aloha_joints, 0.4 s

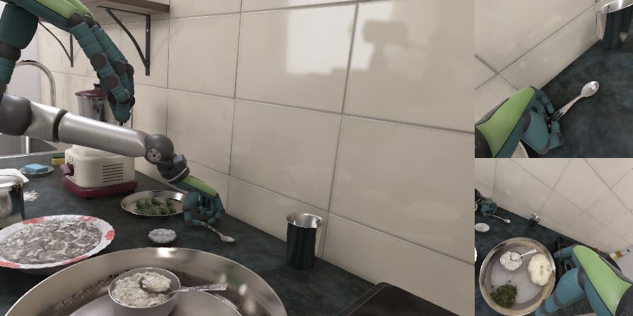R joints 101 51 -68 115 76 -97 59, 506 -199 328, 0 0 -100, 100 0 0, 96, tips 15 -12 123, 21 106 124, 4 106 125, -13 107 122, -28 104 102. L joints 74 22 -83 44 67 -44 39, 787 189 -4, 2 -20 -98, -99 -11 0, 9, tips 17 -30 106, 18 -63 108, 6 -44 74, -10 -40 66, -21 -39 59. Camera 539 -602 374, 37 90 -23, 93 -36 7
[1.296, 0.383, -1.445, 0.774, 1.164, -0.760, 0.676, 0.09, 0.017, -0.030, 0.106, 0.018, -0.063, 0.108, 0.006, -0.044, 0.074, -0.010, -0.040, 0.066, -0.021, -0.039, 0.059, 1.766, 0.896, -1.195, 2.000, 1.325, -1.697, 1.038, 1.00, 0.015, -0.012, 0.123, 0.021, 0.106, 0.124, 0.004, 0.106, 0.125, -0.013, 0.107, 0.122, -0.028, 0.104, 0.102]

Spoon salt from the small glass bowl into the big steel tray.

[1.296, 0.382, -1.445, 0.773, 1.164, -0.759, 0.675, 0.00, 0.017, -0.035, 0.106, 0.018, -0.055, 0.108, 0.006, -0.044, 0.074, -0.010, -0.041, 0.065, -0.022, -0.039, 0.059, 1.766, 0.896, -1.195, 2.000, 1.325, -1.697, 1.037, 1.00, 0.015, -0.012, 0.123, 0.021, 0.106, 0.124, 0.004, 0.106, 0.125, -0.013, 0.107, 0.122, -0.028, 0.104, 0.102]
